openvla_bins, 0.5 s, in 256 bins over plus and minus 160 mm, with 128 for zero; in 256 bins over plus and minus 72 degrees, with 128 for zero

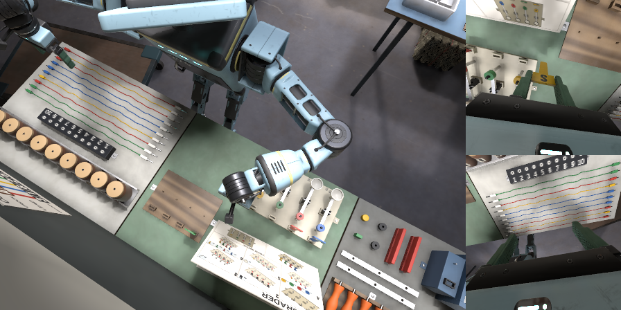R -572 -318 868, 1 31 95, -88 -45 15, 110. L 13 154 945, 0 31 95, -87 -47 15, 43. Base. Camera 1107, 0 -31 -95

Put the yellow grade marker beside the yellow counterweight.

128 128 128 128 128 128 255 168 127 147 128 128 128 78 128 128 128
